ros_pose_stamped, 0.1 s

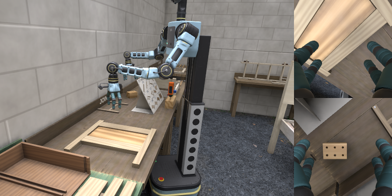R 363 -418 984, -16 30 -94, 88 47 0, 107, tips 19 -62 131, 19 62 131, -19 62 131, -19 -63 131. L 516 286 974, -2 7 -100, 32 -94 -7, 79, tips 19 47 131, 19 -48 131, -19 -47 131, -19 47 131. Base. Camera 503 1396 1376, -16 -94 -31, -99 15 4
right_pose: {position: {x: 0.3628, y: -0.4183, z: 0.9842}, orientation: {x: -0.506, y: -0.845, z: -0.090, w: 0.149}}
right_gripper: {position: 0.1073}
right_thumb: {thumb_x: 0.0188, thumb_y: -0.0619, thumb_z: 0.1308}
right_index: {index_x: 0.0186, index_y: 0.0616, index_z: 0.1308}
right_middle: {middle_x: -0.0186, middle_y: 0.0617, middle_z: 0.1312}
right_ring: {ring_x: -0.0186, ring_y: -0.0627, ring_z: 0.1311}
left_pose: {position: {x: 0.5163, y: 0.2864, z: 0.9735}, orientation: {x: -0.986, y: -0.162, z: 0.005, w: 0.035}}
left_gripper: {position: 0.0787}
left_thumb: {thumb_x: 0.0185, thumb_y: 0.0472, thumb_z: 0.1311}
left_index: {index_x: 0.0186, index_y: -0.0477, index_z: 0.1309}
left_middle: {middle_x: -0.0186, middle_y: -0.0473, middle_z: 0.1309}
left_ring: {ring_x: -0.0186, ring_y: 0.0472, ring_z: 0.1310}
base: {forward: 0.0000, left: 0.0000, turn_left: 0.000}

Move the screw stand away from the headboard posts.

finished: true
